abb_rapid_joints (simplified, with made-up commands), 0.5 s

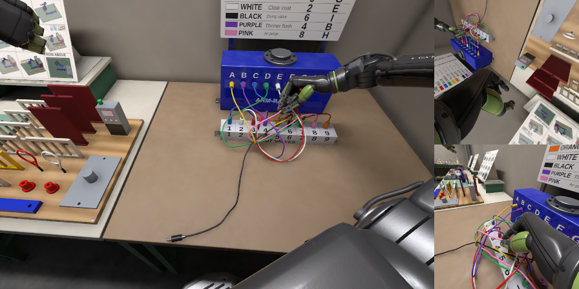R joints -12 110 -19 90 5 48 119, 430 -418 130, 0 59 -81, 94 27 19, 0, tips 14 40 125, 17 52 126, 7 44 66, -9 40 59, -21 40 53. L joints 128 21 -125 57 -37 61 59, 664 137 333, 81 2 -59, 38 75 54, 14, tips 15 -26 124, 15 -68 126, 6 -43 74, -10 -40 66, -21 -39 60. Torso joints 389. Base. Head -26 49. Camera 93 -36 505, 59 -29 -75, -44 -90 0
T_ROB_R: MoveAbsJ [-11.5,110.2,-18.6,89.8,4.5,47.6,119.5], v10, fine, tool0;
T_ROB_R: g_MoveTo 0.0;
T_ROB_R: Set_thumb [14.5,39.8,125.1];
T_ROB_R: Set_index [16.5,51.6,125.7];
T_ROB_R: Set_middle [6.5,44.0,66.1];
T_ROB_R: Set_ring [-9.5,39.6,58.7];
T_ROB_R: Set_little [-21.2,40.0,53.1];
T_ROB_L: MoveAbsJ [128.3,21.3,-125.0,56.8,-36.9,60.7,59.4], v10, fine, tool0;
T_ROB_L: g_MoveTo 14.3;
T_ROB_L: Set_thumb [15.1,-26.1,124.2];
T_ROB_L: Set_index [15.2,-67.6,125.5];
T_ROB_L: Set_middle [6.2,-43.2,74.0];
T_ROB_L: Set_ring [-9.5,-40.0,65.8];
T_ROB_L: Set_little [-21.4,-38.8,59.8];
Set_torso [389.0];
Set_base [0.0,0.0,0.0];
Set_head [-25.9,48.8];

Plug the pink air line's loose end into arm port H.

T_ROB_R: MoveAbsJ [-8.0,112.8,-21.2,86.1,5.5,53.3,121.1], v80, fine, tool0;
T_ROB_R: Set_thumb [17.5,63.0,115.5];
T_ROB_R: Set_index [20.8,30.4,116.1];
T_ROB_R: Set_middle [6.6,45.0,62.3];
T_ROB_R: Set_ring [-10.4,41.3,56.7];
T_ROB_R: Set_little [-21.2,41.2,51.5];
T_ROB_L: g_MoveTo 14.0;
T_ROB_L: Set_thumb [15.9,-25.4,124.4];
T_ROB_L: Set_index [15.1,-67.9,125.3];
T_ROB_L: Set_middle [6.3,-43.2,74.1];
T_ROB_L: Set_ring [-9.6,-40.0,65.7];
T_ROB_L: Set_little [-21.4,-38.8,59.6];
Set_head [-25.8,48.8];
